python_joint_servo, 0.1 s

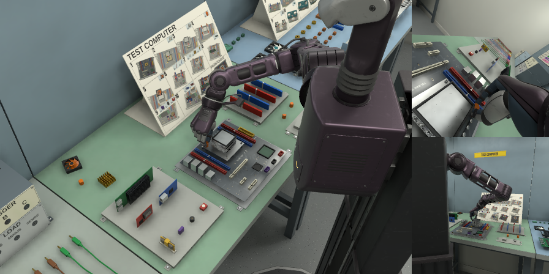R joints -9 63 -12 102 92 -55 -63, 351 -294 47, 0 0 -100, 41 91 0, 4, tips 12 27 104, 14 48 105, 5 38 53, -9 36 47, -18 35 43. Torso joints 796. Base. Camera 248 641 1043, 8 -69 -72, -99 -11 0
arm.servo_j([-0.156, 1.096, -0.206, 1.784, 1.597, -0.967, -1.105])
arm.gripper.move(0.004)
arm.move_thumb(0.012, 0.027, 0.104)
arm.move_index(0.014, 0.048, 0.105)
arm.move_middle(0.005, 0.038, 0.053)
arm.move_ring(-0.009, 0.036, 0.047)
arm.move_little(-0.018, 0.035, 0.043)
torso.move(0.796)
base.move(0.000, 0.000, 0.000)

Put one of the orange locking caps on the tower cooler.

arm.servo_j([-0.156, 1.092, -0.208, 1.780, 1.595, -0.966, -1.110])
arm.gripper.move(0.000)
arm.move_thumb(0.014, 0.037, 0.101)
arm.move_index(0.015, 0.038, 0.101)
arm.move_ring(-0.008, 0.035, 0.047)
